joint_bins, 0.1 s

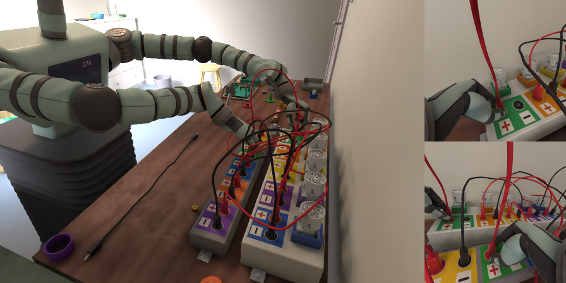R joints 101 20 -83 73 61 -84 163, 673 90 59, 37 46 -81, 78 -62 0, 0, tips 2 32 103, 15 47 106, 6 38 53. L joints 93 49 -78 49 125 -38 33, 777 184 78, 4 -59 -81, -100 -6 -1, 0, tips 15 -32 104, 13 -51 106, 5 -38 52. Torso joints 129. Base. Camera 798 -531 437, -33 79 -51, 93 38 -1

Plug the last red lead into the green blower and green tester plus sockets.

128 128 128 128 128 128 128 1 128 128 128 128 128 128 128 128 128 128 128 128 128 128 128 128 1 127 129 129 128 128 128 128 128 128 128 128 128 128
